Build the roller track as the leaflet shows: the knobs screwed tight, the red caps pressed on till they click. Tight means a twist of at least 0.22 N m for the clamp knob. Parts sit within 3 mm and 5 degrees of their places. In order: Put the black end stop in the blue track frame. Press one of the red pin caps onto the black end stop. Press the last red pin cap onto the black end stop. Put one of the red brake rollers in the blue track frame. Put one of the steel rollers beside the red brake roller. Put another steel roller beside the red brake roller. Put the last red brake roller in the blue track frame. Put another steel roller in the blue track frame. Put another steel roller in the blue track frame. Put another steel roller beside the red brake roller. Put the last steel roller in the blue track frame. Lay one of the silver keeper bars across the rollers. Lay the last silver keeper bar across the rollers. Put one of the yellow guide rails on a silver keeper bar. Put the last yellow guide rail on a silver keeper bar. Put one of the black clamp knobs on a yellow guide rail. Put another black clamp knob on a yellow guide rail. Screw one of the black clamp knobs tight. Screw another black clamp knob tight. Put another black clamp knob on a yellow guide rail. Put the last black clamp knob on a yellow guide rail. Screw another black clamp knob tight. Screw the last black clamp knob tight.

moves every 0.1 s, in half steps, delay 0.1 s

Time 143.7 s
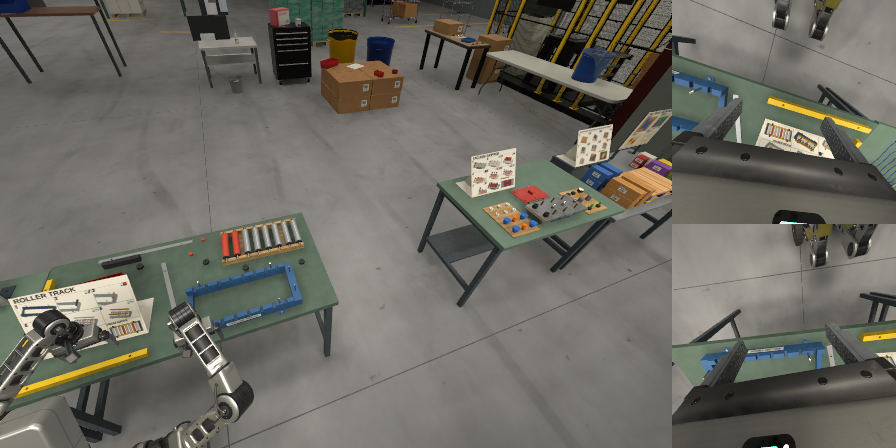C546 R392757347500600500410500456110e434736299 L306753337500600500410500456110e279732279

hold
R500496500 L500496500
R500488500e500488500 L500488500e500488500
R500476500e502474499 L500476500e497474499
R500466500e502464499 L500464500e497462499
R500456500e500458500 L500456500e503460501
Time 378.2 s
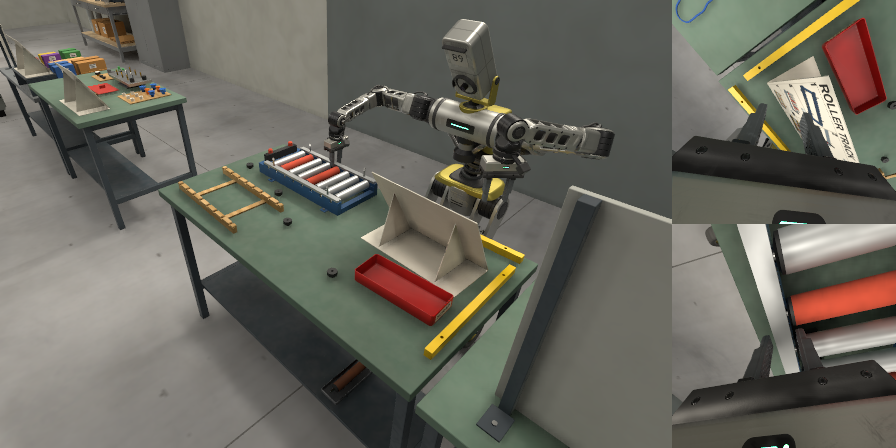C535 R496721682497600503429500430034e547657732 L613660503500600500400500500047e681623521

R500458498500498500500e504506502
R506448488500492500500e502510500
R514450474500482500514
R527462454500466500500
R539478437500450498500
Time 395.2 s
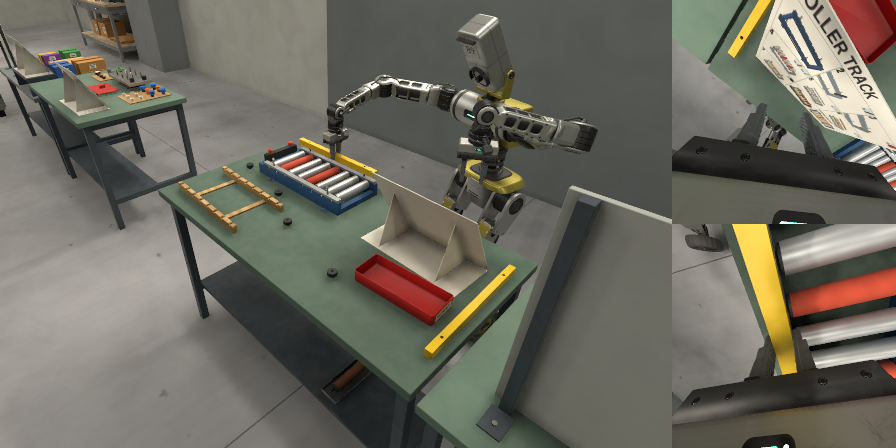C535 R496712682500600501429501429024e550644726 L603660531500600500403500525047e673623530

R500518500
R500518498
R498514498
R498508500
hold
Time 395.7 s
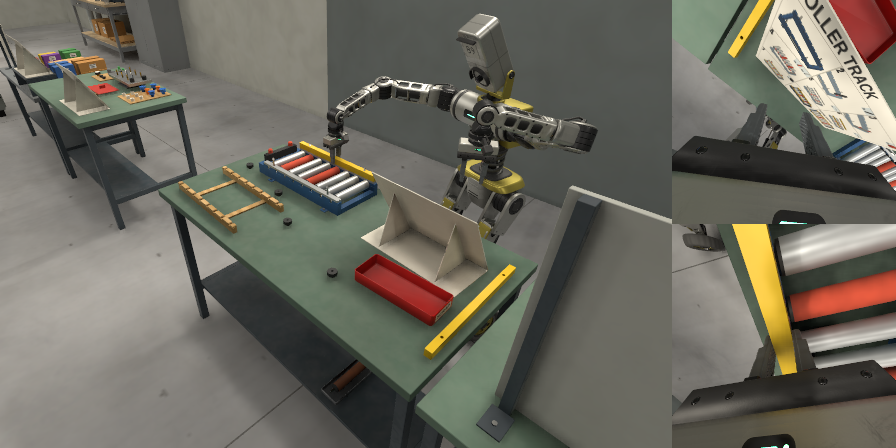C535 R496717682500600501429501429024e550646726 L604660531500600500403500525047e673623530

R498502500
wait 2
R498504500500502500515
R498504500500502500512
hold
R502500500500500500500
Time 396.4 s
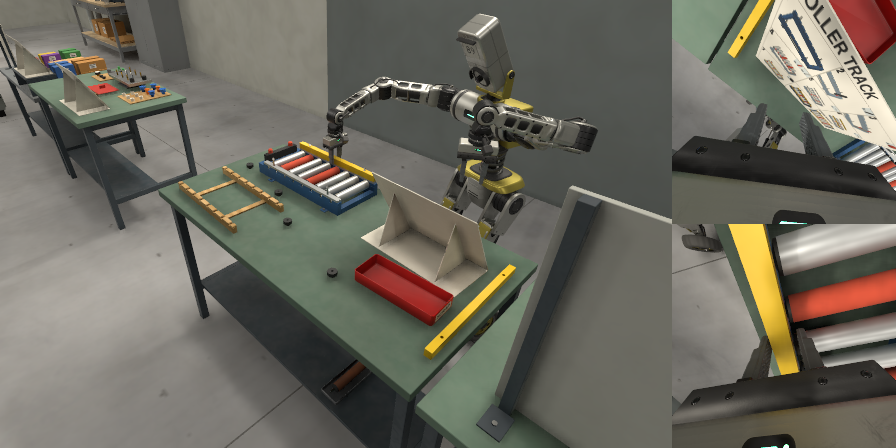C535 R495718681500600501429500430036e550646725 L603660531500600500403500525047e673623530

hold
hold
hold
R500486502
R500470502
R500456500
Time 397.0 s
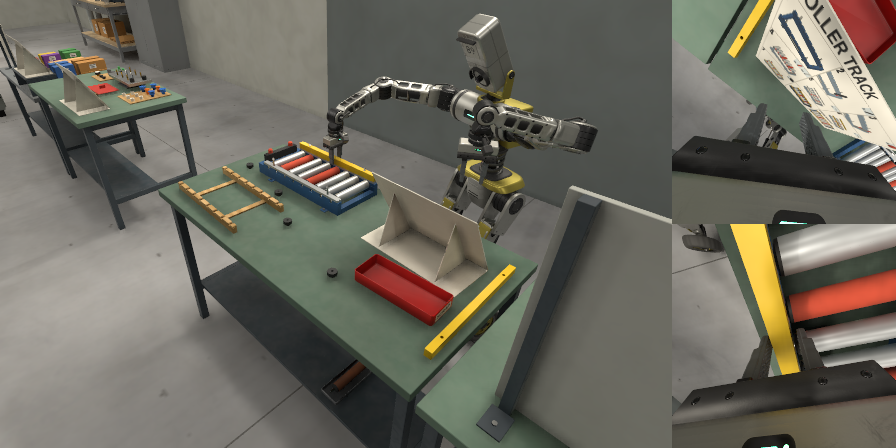C535 R496716682499600501429500430036e550646726 L603660531500600500403500525047e673623530

R500450498
R500454498
R500464500
R500480502
hold
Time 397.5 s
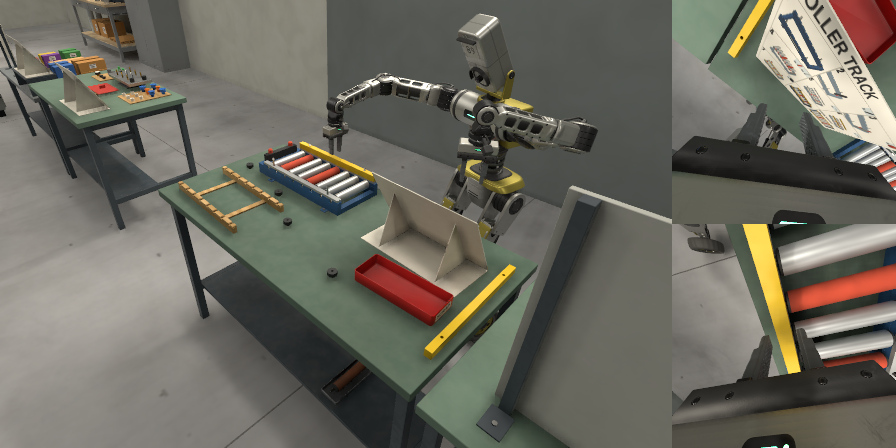C535 R496705681499600501429500430036e551642727 L604660531500600500403500525047e673623530

hold
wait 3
R500502500
hold
hold
hold
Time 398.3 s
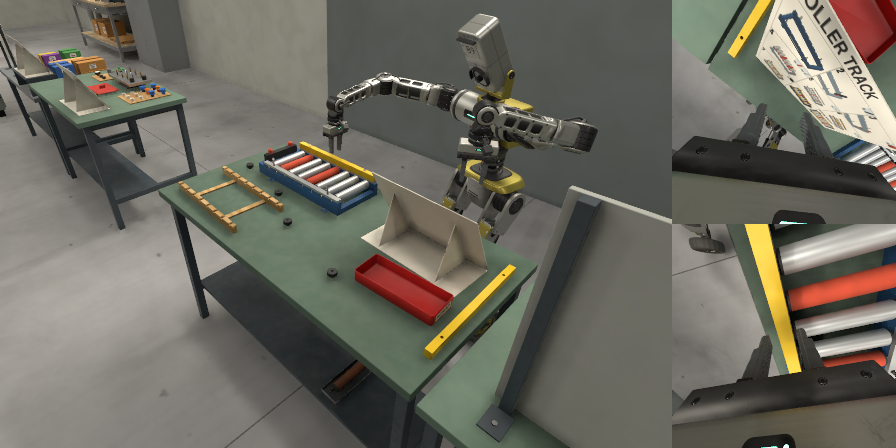C535 R496704682499600501429500430036e551642727 L603660531500600500403500525047e673623530

B504500504
B514500514
B528501527
R496502494 L498504496 B541502540
B551502550
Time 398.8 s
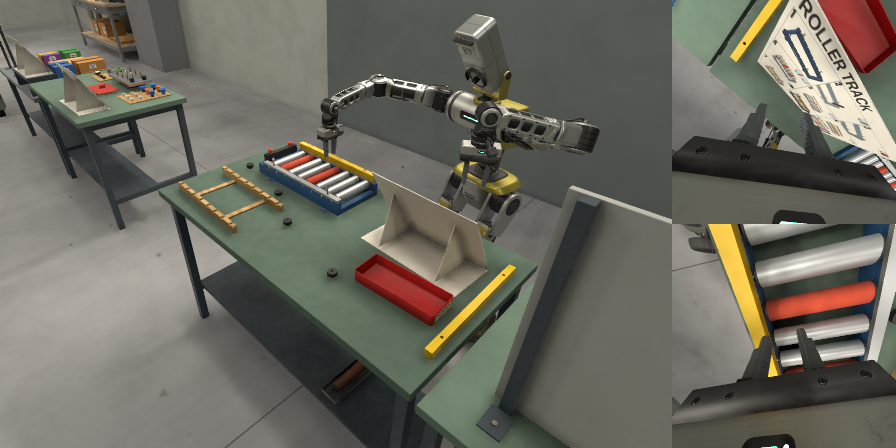C535 R487704668499600501433500426036e543642719 L604659524500600500402500520047e673623528

R500502496 B556502556
R500502498 B558503558
B556503556
L502500498 B550503550
B540502541
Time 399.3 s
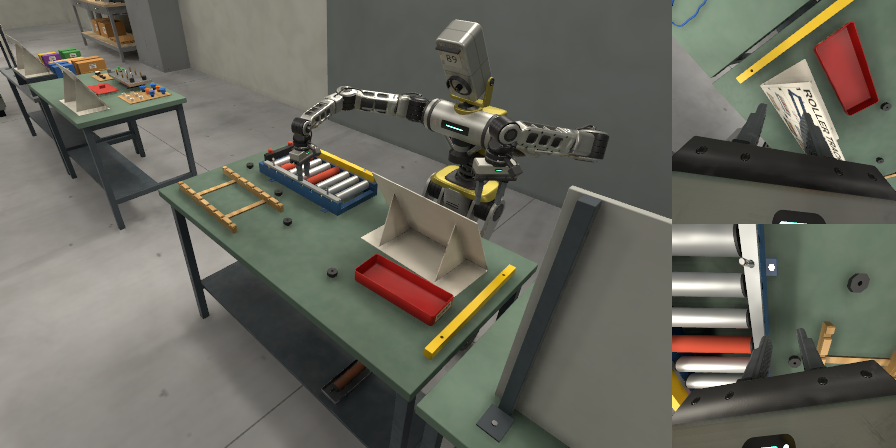C535 R461704608499600501452501412036e501642668 L608660495500600500400500497047e676623515

B528501529
L500498504 B514500514
R500498506
hold
L500498502
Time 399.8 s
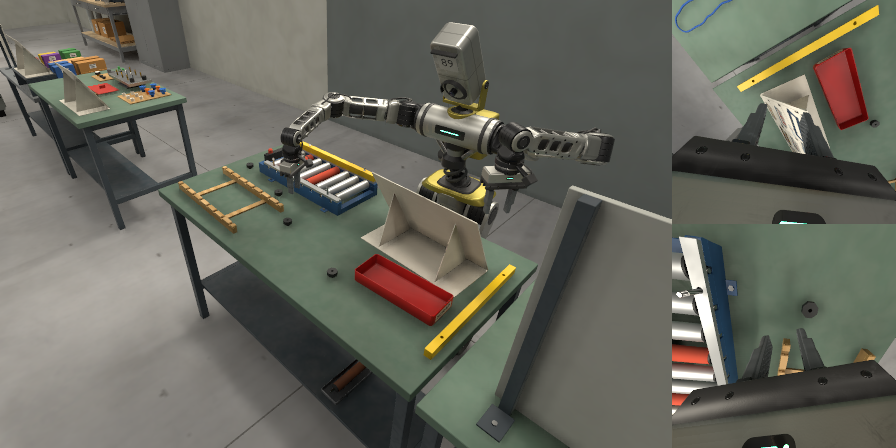C535 R458704594499600501457500410036e494642656 L610660489500600500400500491047e676623512

hold
hold
hold
L500502500500504500504
L502508500500518500500
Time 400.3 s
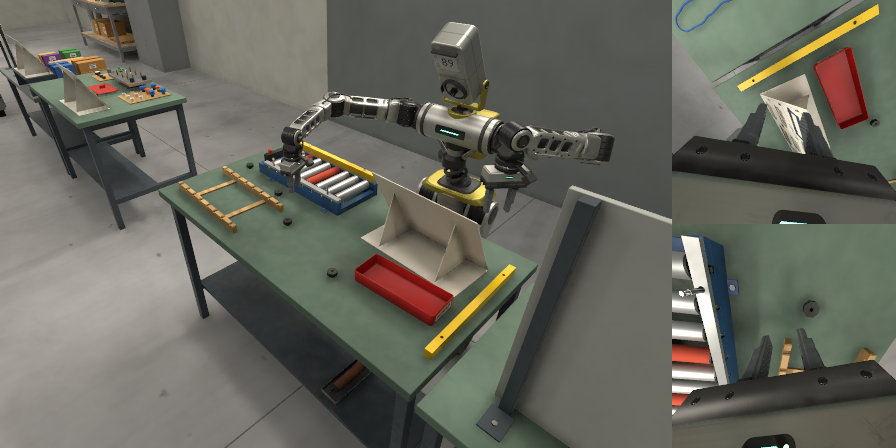C535 R458704594499600501457500410036e494642656 L610660489500600500400500492049e676623512

L506516502500536500500
L510524502500556500497
L512530504500572500500
L512534504500578500500
L512534504500580500500
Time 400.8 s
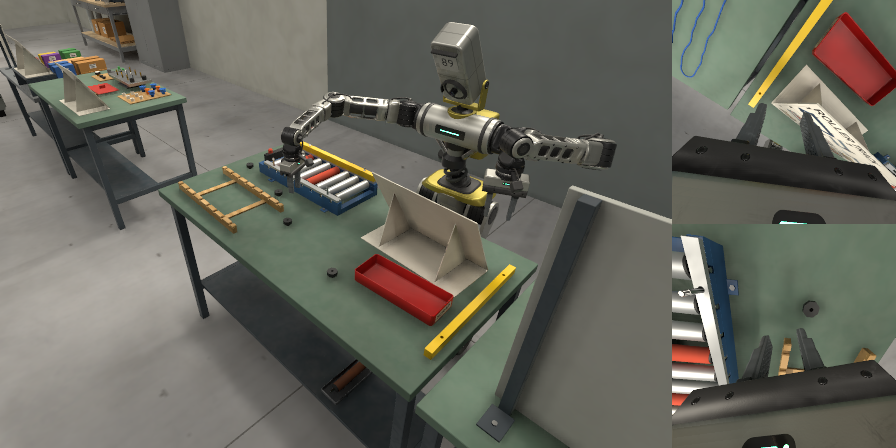C535 R458704594499600501457500410036e494642656 L613667489500600500411500546048e679628511

L512532502500582500500e516514502
L512530502500582500500e516510504
L514528504500582500500
L514526504500582500500
L512526502500582500500
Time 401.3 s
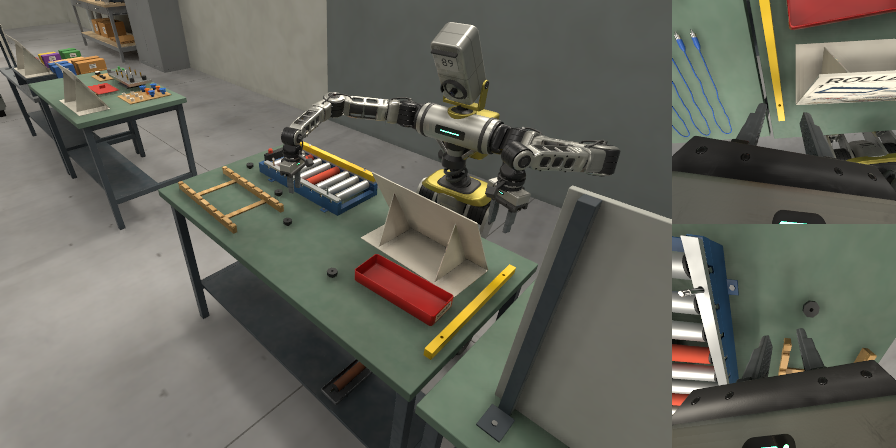C535 R458704594499600501457500410036e494642656 L616674490500600500463500593048e683631512

L512526502500582500500
L512526502500582500500
L512526504500582500500
L514528504500582500500e514508506
L514528504500582500500
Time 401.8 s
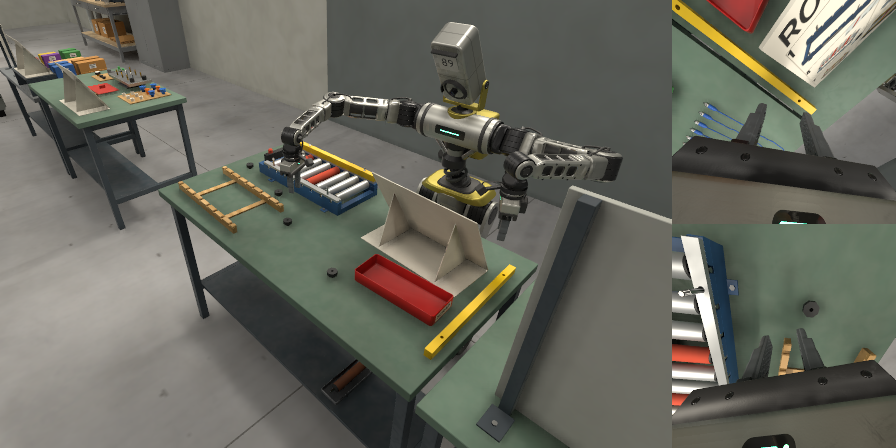C535 R458704594499600501457500410036e494642656 L620683491500600500547500588048e688637513

L512526502500582500500
L512526502500582500500
L514526504500582500500
L512528504500582500500
L512534502500582500500
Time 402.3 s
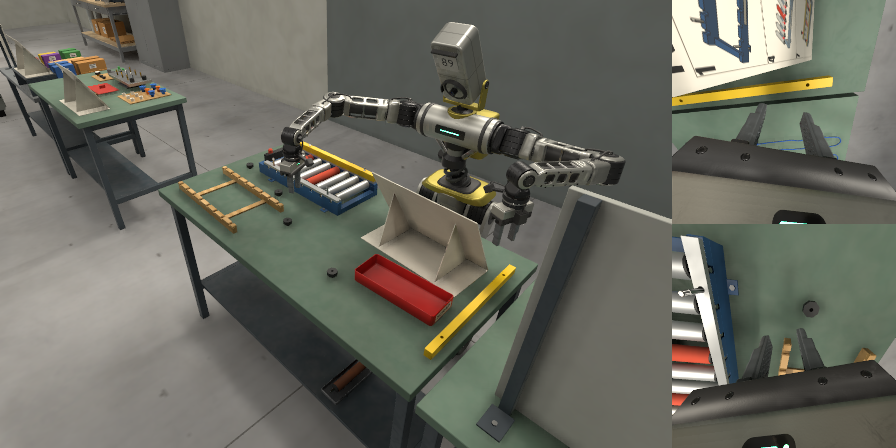C535 R458704594499600501457500410036e494642656 L623690492500600500596500528048e692641515

L512540504500582498500
L514548504500582500500
L514556504502580500500e512508508
L512558502500574500500
L510556502500568500500
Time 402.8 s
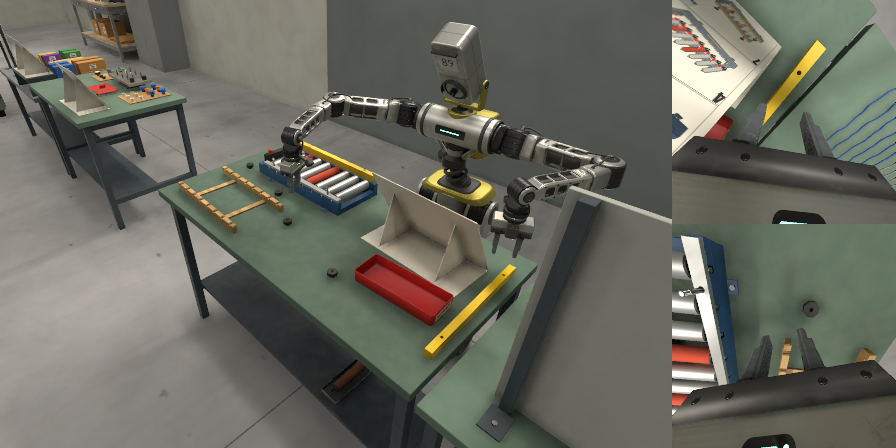C535 R458704594499600501457500410036e494642656 L627704493500600500589500454048e695644517

L508550502500552500500
L504538500500534500500
L502524502500516500500
L500512500
L500504500
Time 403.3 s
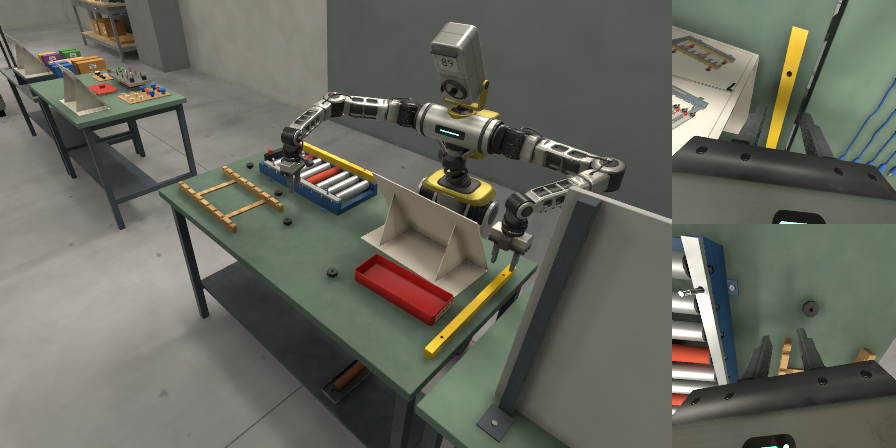C535 R458704594499600501457500410036e494642656 L628713493500600500572500431048e695646517

L500500500500500500500
hold
L500500500
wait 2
L484504486
L468510470
L455514453
L447518443
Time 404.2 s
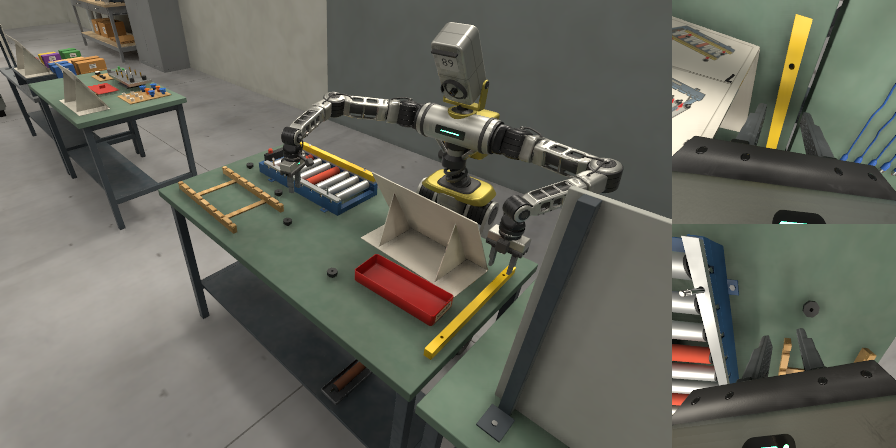C535 R458704594499600501457500410036e494642656 L625715490500600500572500431048e691645514

L441520441e426494467
L441520441e422494471
L445520443498502500500
L451526451
L466534466
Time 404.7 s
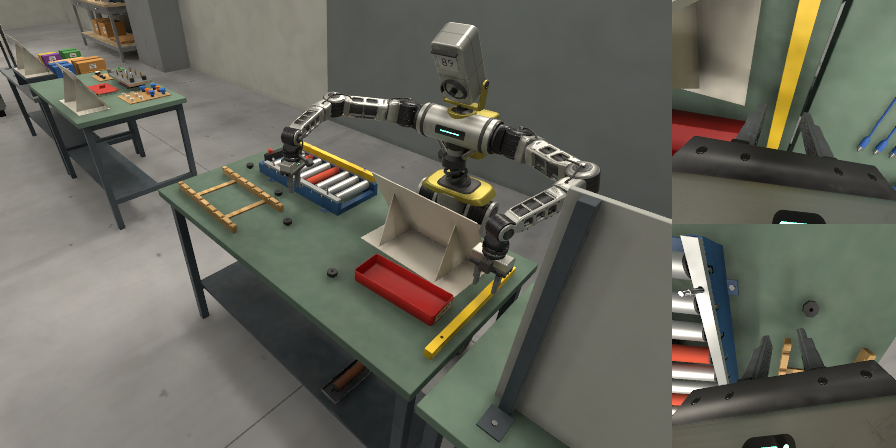C535 R458704594499600501457500410036e494642656 L609720474500600500572500430048e670644505

L482544480
L492548492
L498546498
L500534500
L502522498
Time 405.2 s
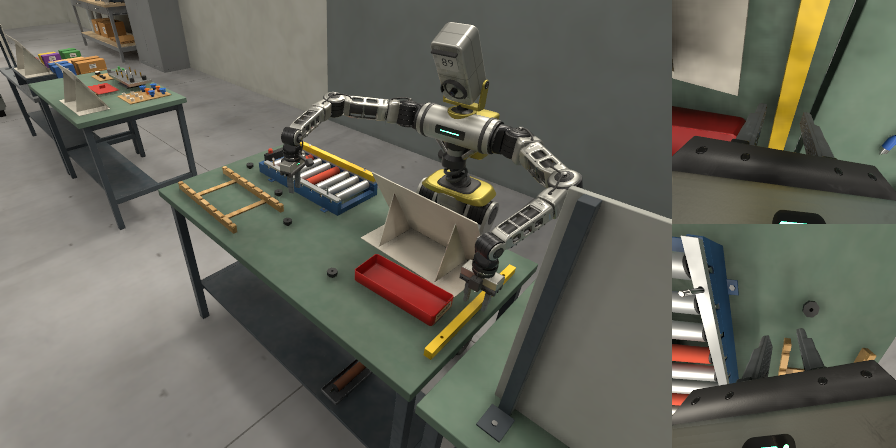C535 R458704594499600501457500410036e494642656 L604733469500600500572500430048e661651504

L500512500
hold
hold
L500498500500500500460
L500498500500500500460
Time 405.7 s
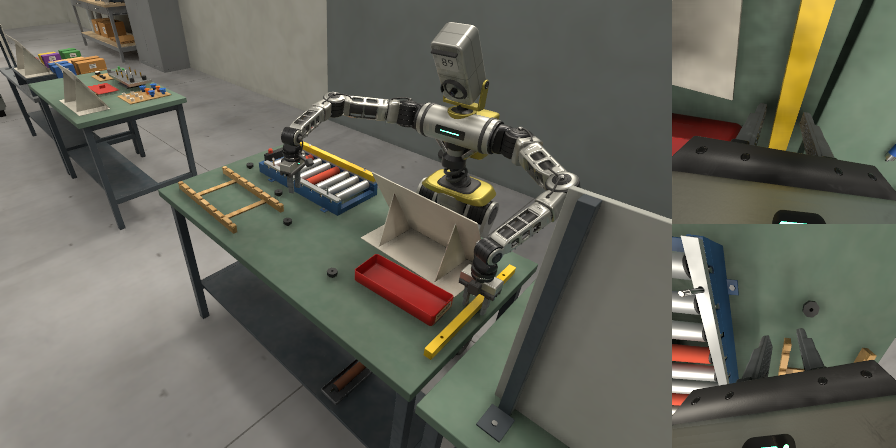C535 R458704594499600501457500410036e494642656 L604735469500600500572500430048e660651504

L500500500500500500460
L500500500500500500490
L500500500500500500490
L500500500500500500490
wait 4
R512502476498510496520 L500478500
R525504450494522492500 L500456500
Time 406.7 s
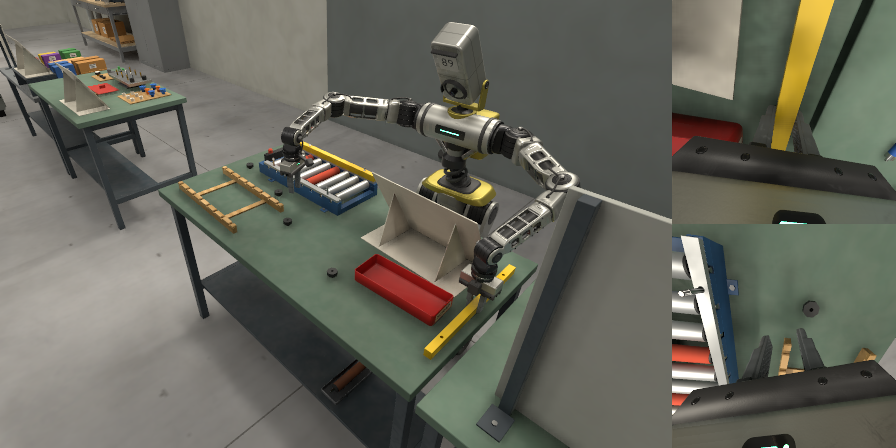C535 R459704592500600500454500411055e494642654 L604733469500600500572500430024e661651504

R535506428492532488500 L500446498
R541508413490538486500 L500450500
R545508403488542486500 L498468500
R547508399484544486500
R547508397482544486500 L502498500
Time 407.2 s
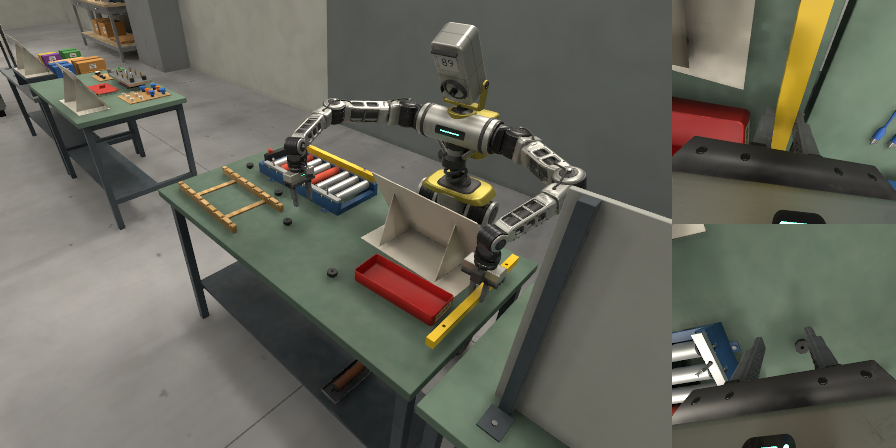C535 R470706568511599487425500434056e495644639 L604724469500600500572500430024e663647504

R547508397482544488500
R545508397482544490500e511506452 L500498500
R543508397480546492500e511504452
R541506397480546494500
R541506397478544496500
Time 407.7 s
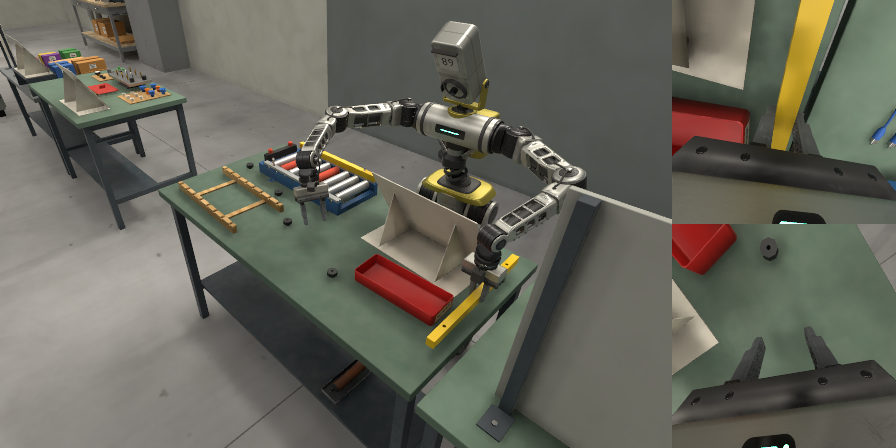C535 R483709539511593466404501471056e498647626 L604723469500600500572500430024e663647504

R541506397478544498500
R539506399478544500500
R537508403480542502500
R533510412482538502500
R525512432484530502500
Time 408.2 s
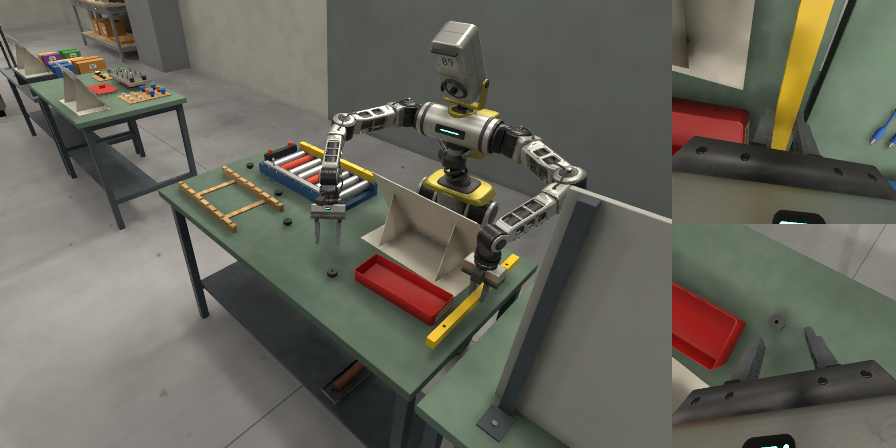C535 R493711514496586449400500508056e504648613 L604724469500600500572500430024e663647504

R515514454488522504500
R506514476494512504500
R502512492
hold
hold
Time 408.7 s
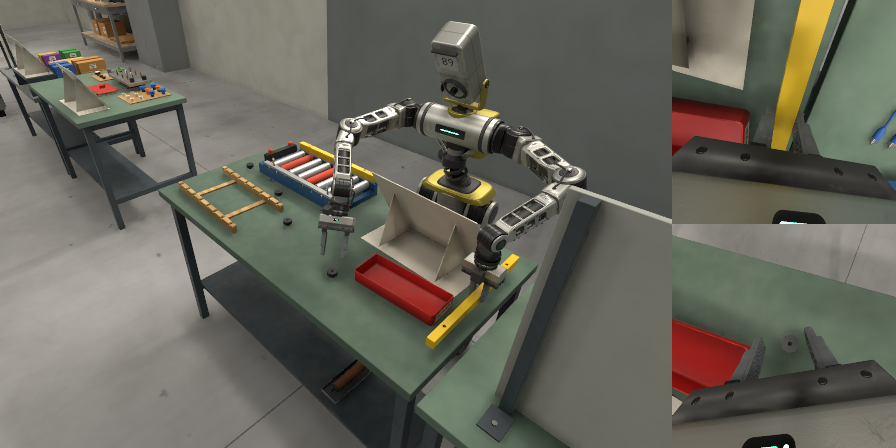C535 R496714505487582444402500522056e510650605 L604724469500600500572500430024e663647504

hold
hold
hold
R500498502
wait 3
R498520502
